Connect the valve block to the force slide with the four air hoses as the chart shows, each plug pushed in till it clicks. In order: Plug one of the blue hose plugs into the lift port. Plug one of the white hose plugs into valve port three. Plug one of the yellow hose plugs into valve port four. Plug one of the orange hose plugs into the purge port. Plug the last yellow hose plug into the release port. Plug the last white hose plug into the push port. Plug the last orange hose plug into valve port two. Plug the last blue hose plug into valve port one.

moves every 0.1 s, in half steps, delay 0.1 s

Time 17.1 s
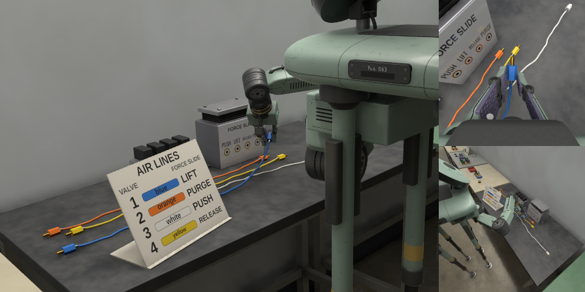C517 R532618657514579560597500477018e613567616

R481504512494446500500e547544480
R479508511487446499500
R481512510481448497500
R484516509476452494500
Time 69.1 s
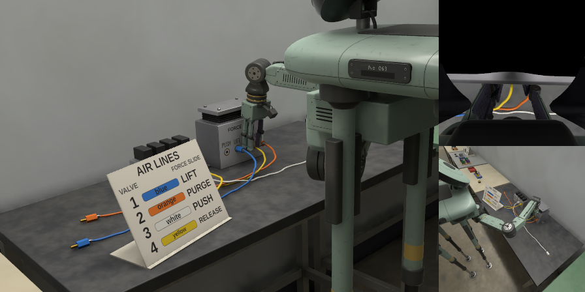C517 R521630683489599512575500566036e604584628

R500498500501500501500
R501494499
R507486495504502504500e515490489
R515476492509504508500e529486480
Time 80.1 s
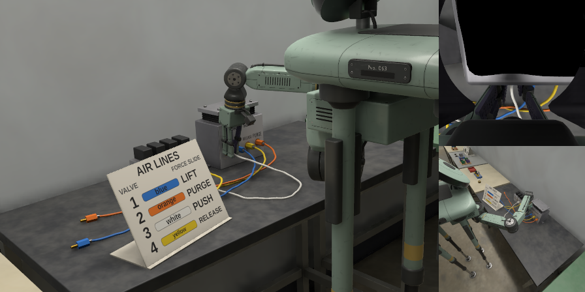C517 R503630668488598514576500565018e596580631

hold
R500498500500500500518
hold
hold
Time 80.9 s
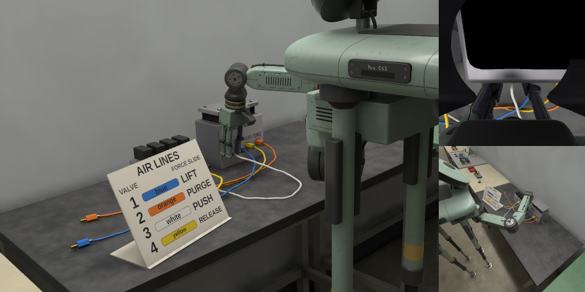C517 R503630668488598514576500565036e596580631

R501496499
R503486494504498504500
R502476483509496508500
R497468468513492512500e534488480
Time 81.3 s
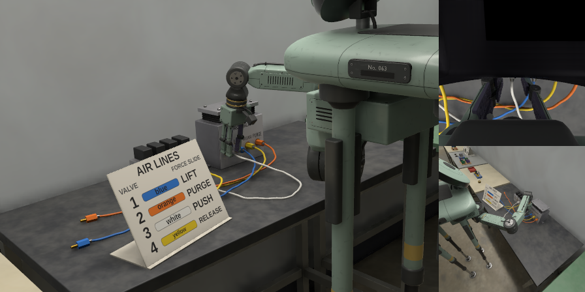C517 R504627666485597517576500566036e599580630

R486466453519486517500e540492477
R472470435523478523500e544506478
R460476422523470528500e540522482
R447482415522466530500e529532491
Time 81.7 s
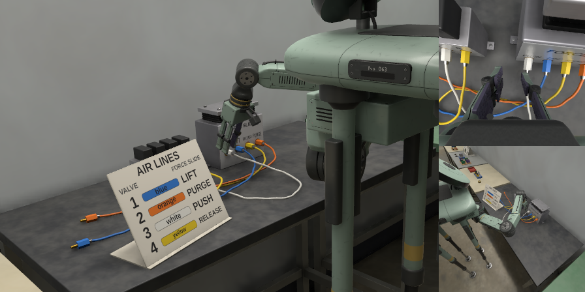C517 R498621653466590529565500576036e608580625

R438484410519462527500e513534501
R430488410513460522500e488530513
R420494412508458515500e465528527
R413496420502456510500e441520536
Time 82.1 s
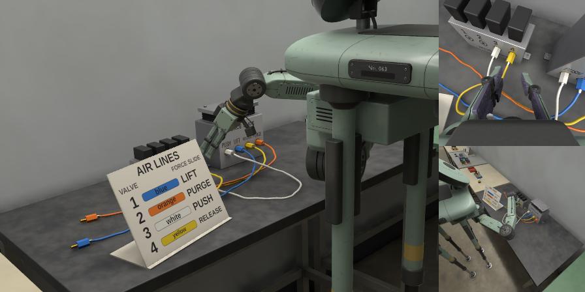C517 R484618634444579525540500591036e606586628

R406498419500454506500e424512540
R405500420500456503500e412506539
R408502420499456501500e407508535
R408500420499456501500
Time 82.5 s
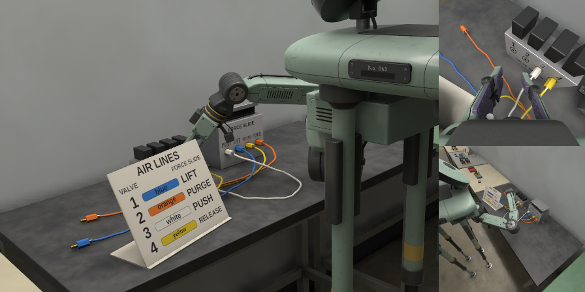C517 R466618619438578508513500599036e593587634

R408500420499456501500
R409502424500458497500e385508518
R411506431502458491500e380494508
R413510438505460483500e367482496
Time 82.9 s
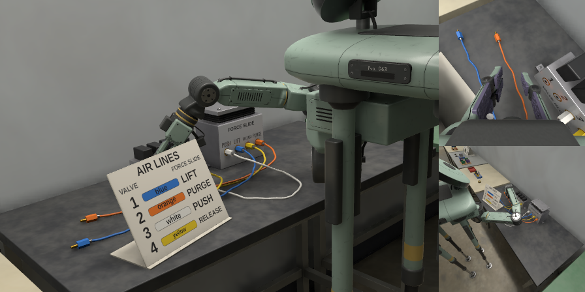C517 R444618600441580486476500597036e563589640

R418514451508466473500e356472481
R423516458514468467500e351468466
R424518462518470465500e350464449
R430520467519472466500e362470438
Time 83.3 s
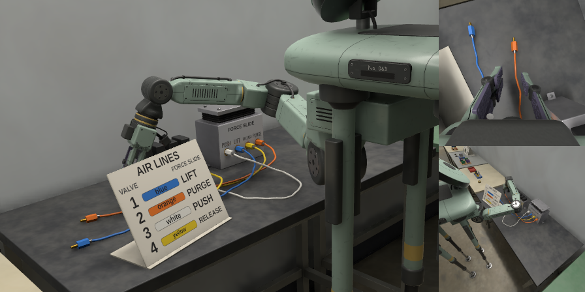C517 R429621591463591481455501589036e539584636

R441520476520478472500e385480437
R454520486514484481500e415490448
R467518495509490490500
R480514501505496494500
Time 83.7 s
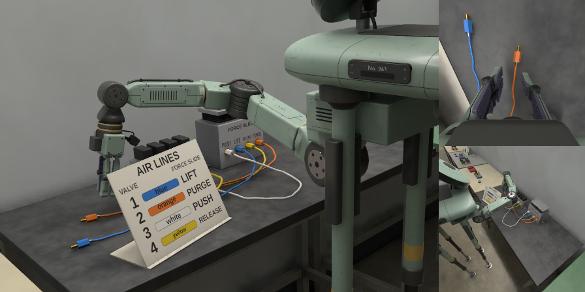C517 R416626587484598487441501581036e512580622

R492508503
R497504503
hold
hold
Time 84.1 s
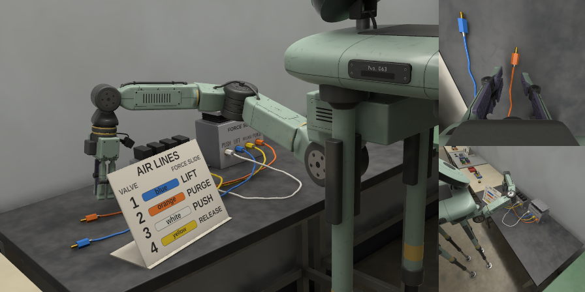C517 R415627587485598488441501581036e510580621

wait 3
R496506499500502500500
R493514496500506500500
R484528494500512500500
R478538494501516501500
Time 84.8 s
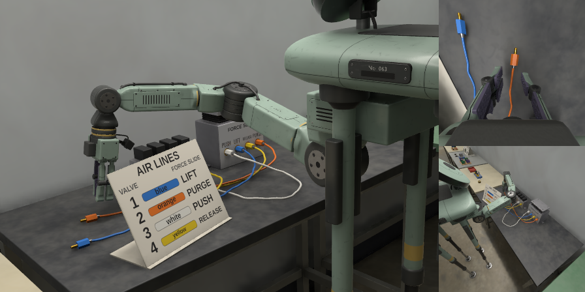C517 R414629587485598489444501583036e509582620

R478542494501514501500
R484542494500508500500e493514496
R491538495499504501500
R494530497
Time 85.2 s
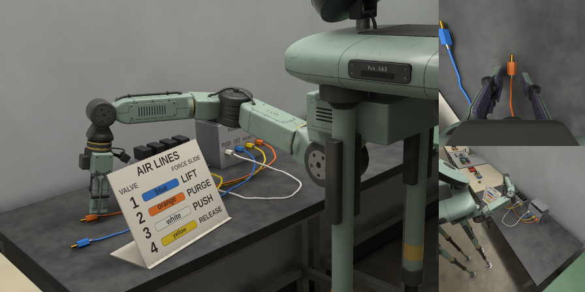C517 R410638585484598490451500587036e506585619

R497520497
R497510497
hold
R500504500500500500464
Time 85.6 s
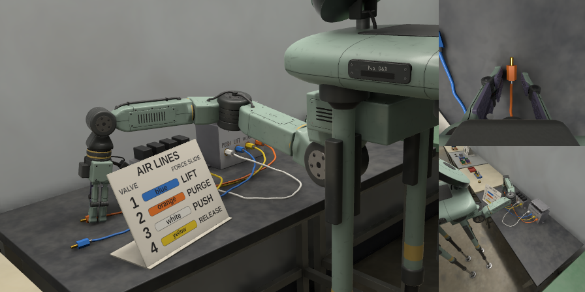C517 R410642585483598490451500587036e506587619

hold
hold
hold
hold
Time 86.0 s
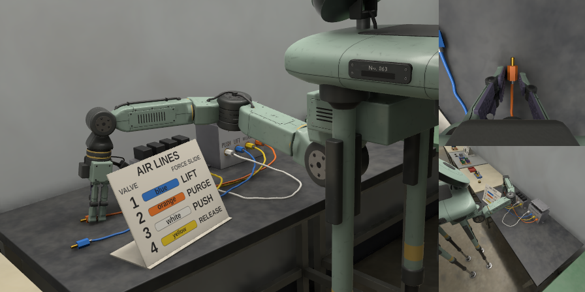C517 R410642585483598490451500587019e506587619

hold
hold
hold
hold
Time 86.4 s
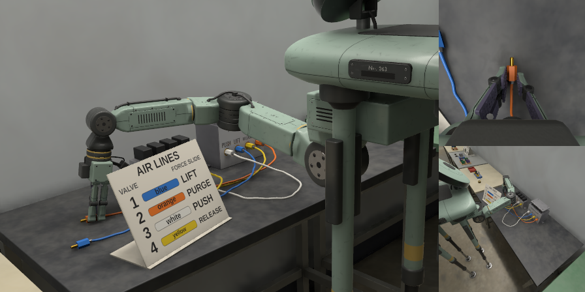C517 R410642585483598490451500587018e506587619

hold
R500498500500500503500
R503490500499500504500
R511468497493504510500
R519444493491506516500e547478529
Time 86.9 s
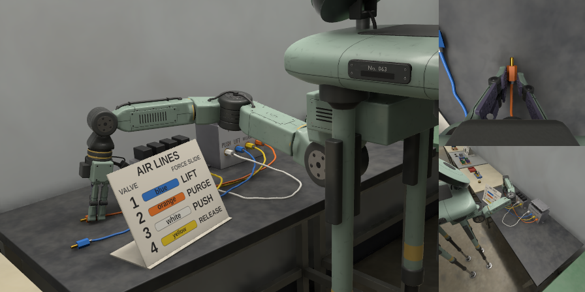C517 R410640585480598490452500588018e509586621

R527418494488510522500e563470535
R531400493487514523500e567468533
R534388492487516526500e573466530
R534384492487516526500e568466523
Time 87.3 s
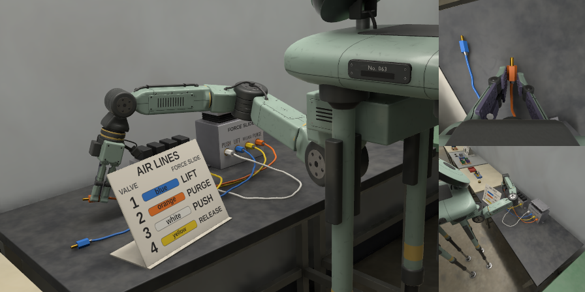C517 R415625583466593485458499591018e519581627

R534384492489518525500e568464517
R535386497491518525500e564462512
R540400503493522523500e563468511
R545414513494528519500e557488514
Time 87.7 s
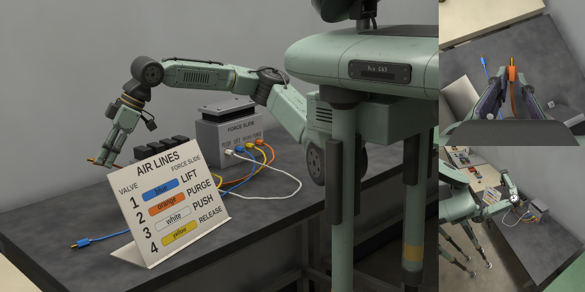C517 R423600582447583484471499596018e534573631

R557442529496536513500e559492512
R565470545499542507500e560496511
R570488557500548500500e559498509
R576500565500554497500
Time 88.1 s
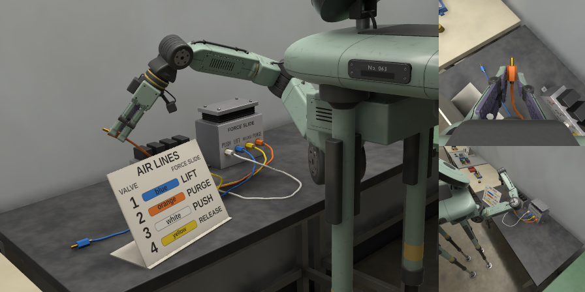C517 R436586589435576500501500600018e550570634

R579506568498556496500e557492502
R577510566500554494500e544502505
R569522561498548490500
R561540557494544486500
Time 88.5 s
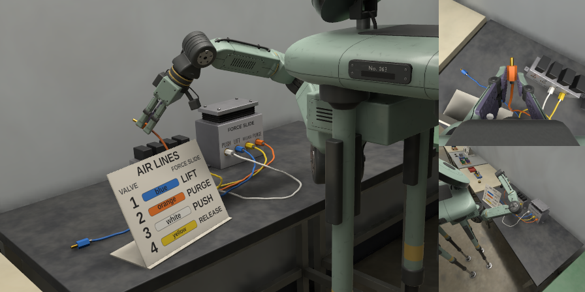C517 R453588603441577524539501592018e561570635

R548566548490536481500
R535590542487526475500e509514505
R525608535481520473500e499526510
R520614531479518473500e491536513
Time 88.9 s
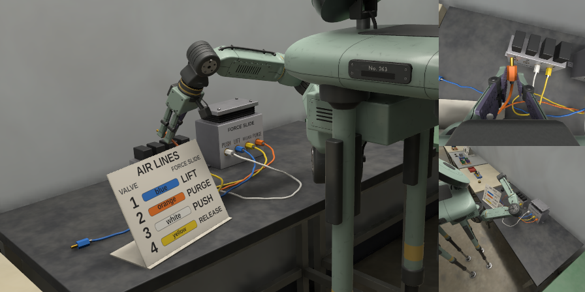C517 R461600612457585530558500581018e564572635

R513608528477518474500e481538512
R508594524479520476500
R501568517482520481500
R495544512488518487500
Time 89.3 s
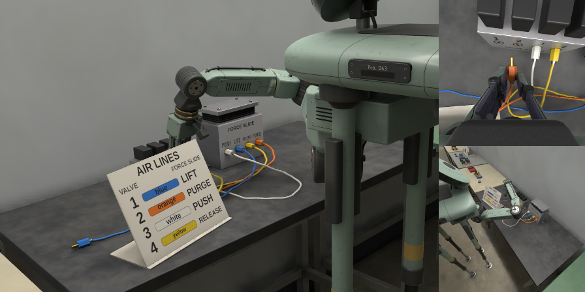C517 R465625619481596518571501571018e560581638

R493524507492514491500
R496510504496508496500
R499502501
hold
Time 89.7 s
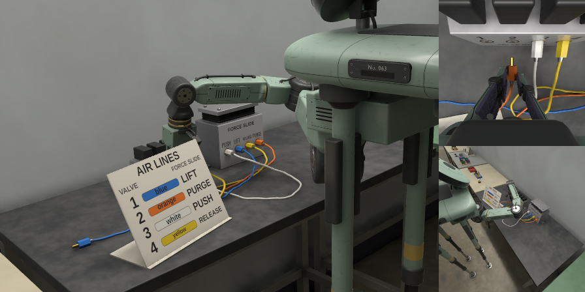C517 R463630620488598514577500564018e557582638

hold
hold
hold
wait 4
R497500503
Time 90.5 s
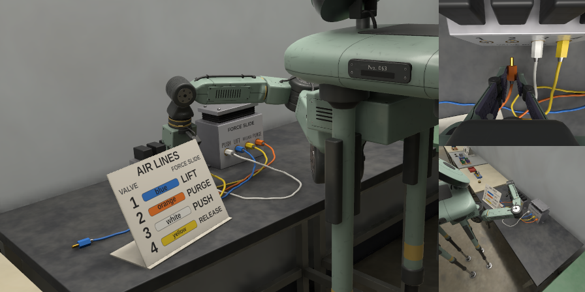C517 R463629620487598514577500564018e557582638

R495502506
R489502512500502500500
R486502519501502499500
R484502521
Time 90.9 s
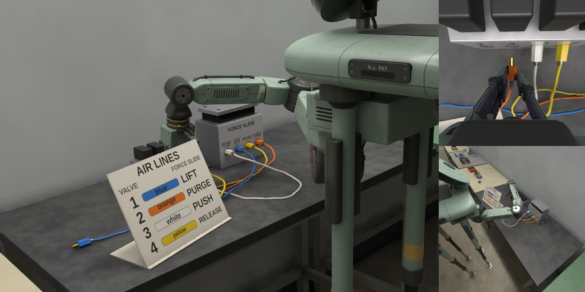C517 R461630623488598515577500563018e555583638

R486502519e491496498
R485500516
R487498515
R488500513
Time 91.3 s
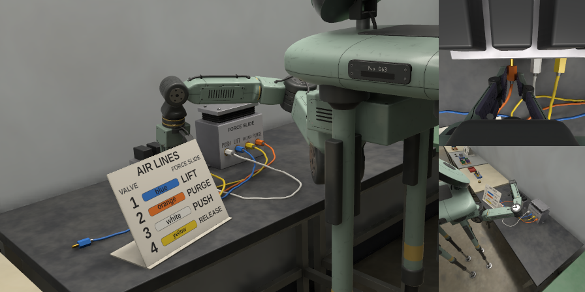C517 R458630626489598515577499563018e553582638

R487500518
R486500519
R486500519
R484502518
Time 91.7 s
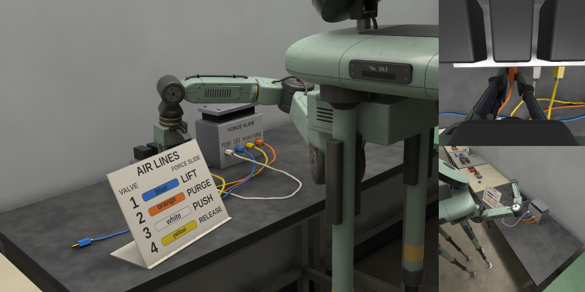C517 R457630628490599514577499563018e551583638

R485502516
hold
R489500512
R495500506
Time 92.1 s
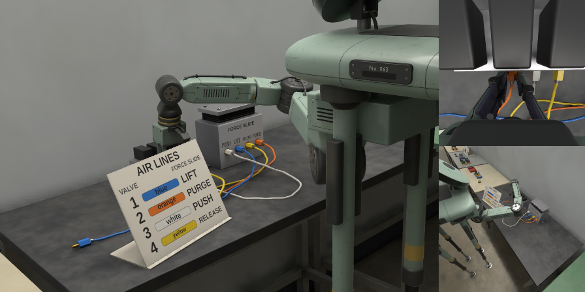C517 R457630629490599513577499564018e550583638

R500500500
R501500499
hold
hold
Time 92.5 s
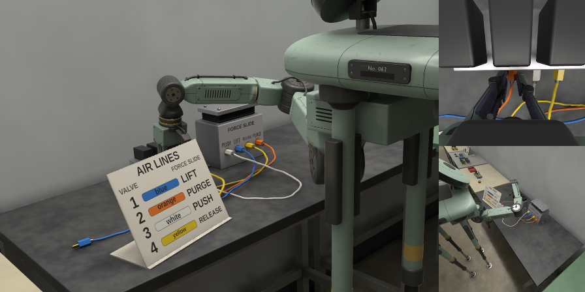C517 R457630629488598515577500563018e551583638

R500500500500500500518
hold
hold
hold
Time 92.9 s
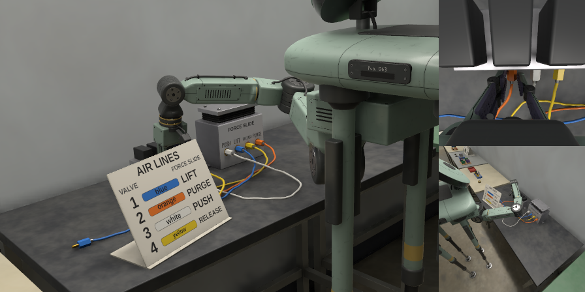C517 R457630629488598515577500563024e551583638

hold
hold
R501498499501500501500
R500492497503498503500
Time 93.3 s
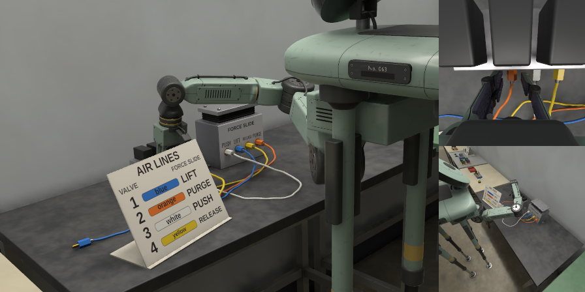C517 R457630628488598515577500563036e552583638

R497480489507494507500e508482497
R493464475513488512500
R488444457520480520500
R481428440523470523500
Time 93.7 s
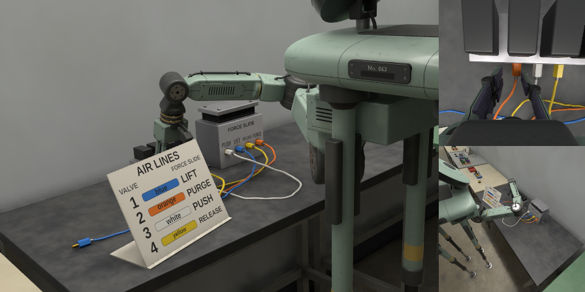C517 R455622623478595523572500570036e554579637

R476418425523462526500e508468491
R473418417520458529500e505472491
R467422411517456529500e497486495
R460434410513452525500e486498498
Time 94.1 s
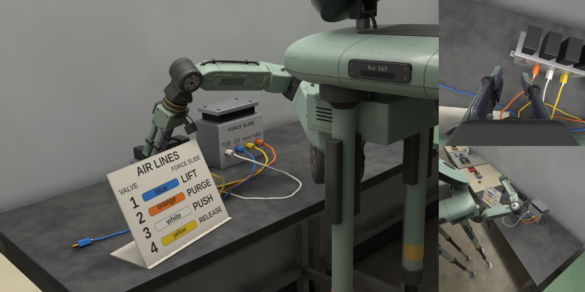C517 R449605606452584526548500588036e555573635

R448454408507450519500e466510499
R438476407502448513500e449520500
R431496409500446506500e433528497
R430512410499446499500e422530492
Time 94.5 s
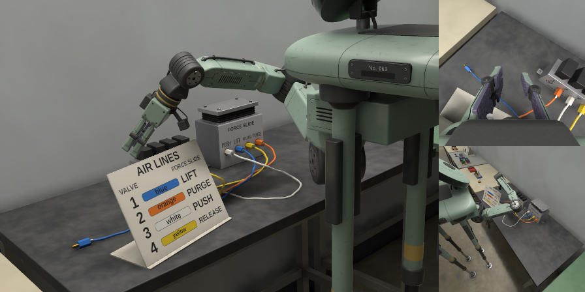C517 R437599586437577508511499599036e544576635

R434528412499448489500e414526485
R444544418502452480500e405522474
R450560423506454473500e403516464
R456572426508458467500
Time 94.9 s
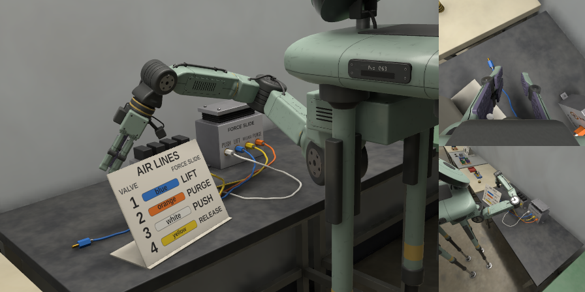C517 R425607568449585488475499597036e524580629

R462576431512462462500
R467572438515464465500
R471564445514468469500
R476552457513474477500
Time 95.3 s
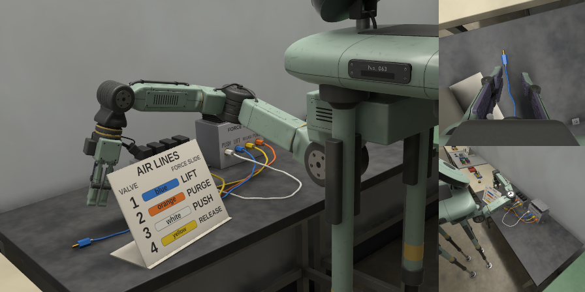C517 R418621556474596486452500588036e507582619

R484534473509482487500
R492518488505492494500
hold
hold
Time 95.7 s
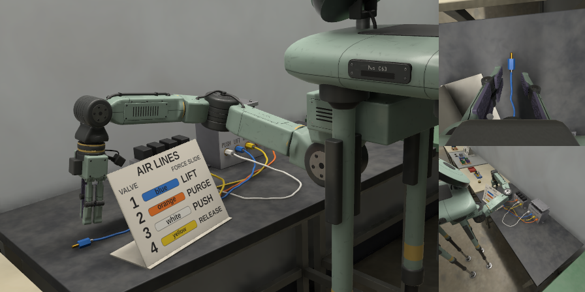C517 R415628551485598489443500582036e496584609

R500500500
hold
R500500500500498500500
hold
hold
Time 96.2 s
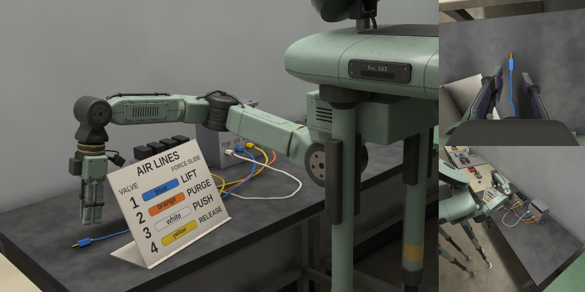C517 R415628551485598489442500582036e496584609

Re503490500
Re507472498
Re510458495
Re514450494
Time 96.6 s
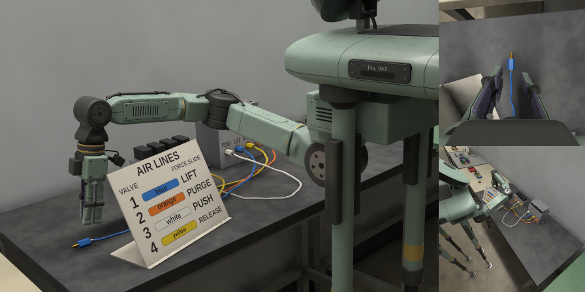C517 R415628551485598489442500581036e498579609

Re512454492
hold
hold
hold
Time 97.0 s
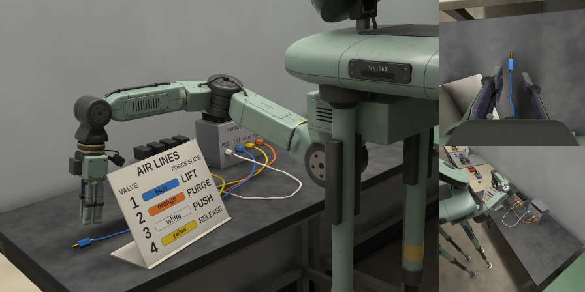C517 R415628551485598489442500581036e499573608

R499506499
R499512499
R497526497
R497536495
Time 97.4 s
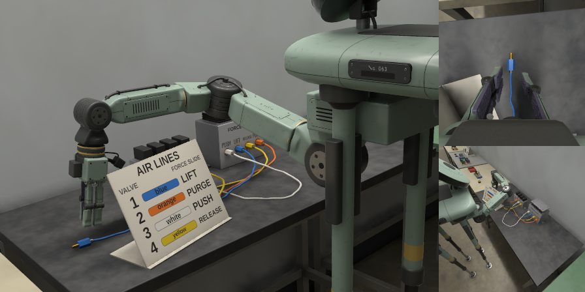C517 R415630551485598489442500581036e499575608

R495544493499502501500e496514502
R494544495
R494538497
R496530496
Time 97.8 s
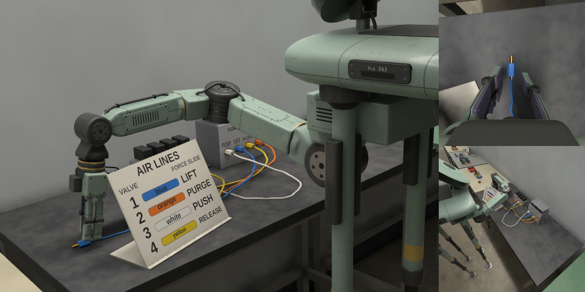C517 R414638549484598489443500582036e498578608

R497520497
R499510499
R500504500
R500504500501500501464
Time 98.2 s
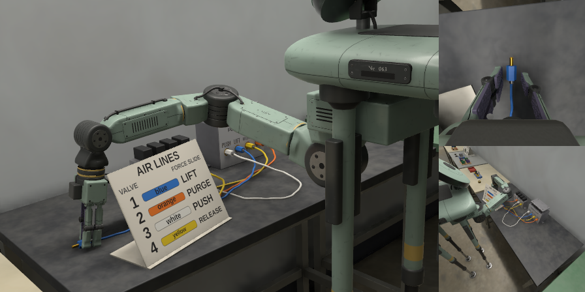C517 R413642549484598489443500582036e497580608

hold
hold
R497504503500500500500
hold
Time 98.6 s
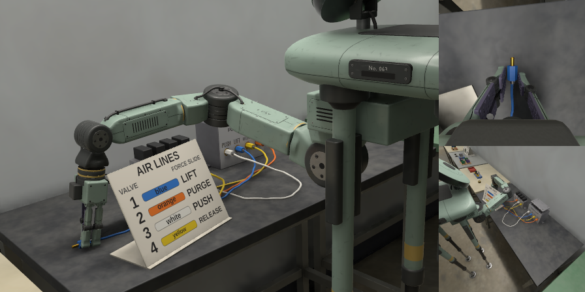C517 R413642549484598489443500582019e497580608

hold
hold
hold
hold
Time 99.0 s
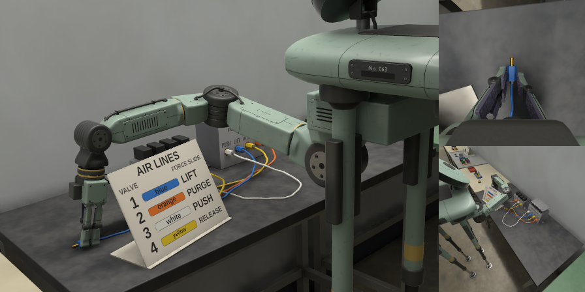C517 R413642549484598489443500582018e497580608

hold
R501498501500500503500
R503488503497502506500
R503464505493504510500
R506440511488508516500e540474530
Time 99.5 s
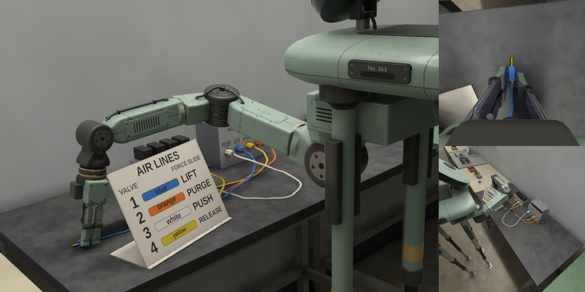C517 R413640549481597488444500583018e499579611

R511412515486514522500e556464539
R514392518484518524500
R515380519484520526500e558486541
R514378520486520528500
